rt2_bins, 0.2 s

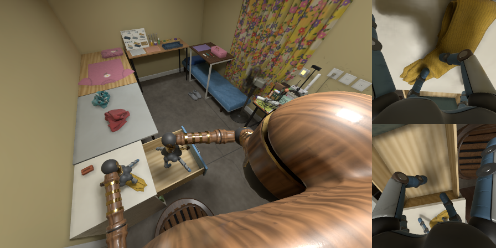R 449 -120 889, 0 0 -100, -48 88 0, 54, tips 0 -37 179, 140 0 163, 0 37 179, -146 0 157. L 498 212 800, 0 0 -100, 66 75 0, 43, tips 0 31 178, 146 0 157, 0 -31 178, -146 0 157. Base. Camera 101 -37 1753, 54 -29 -79, -48 -88 0

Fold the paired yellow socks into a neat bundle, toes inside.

0 128 128 128 128 128 128 185 128 128 128 128 128 128 128 128 128 128 128 128 129 129 128 128 128 128 207 128 127 129 128 128 128 128 130 129 128 128 128 128 128 128
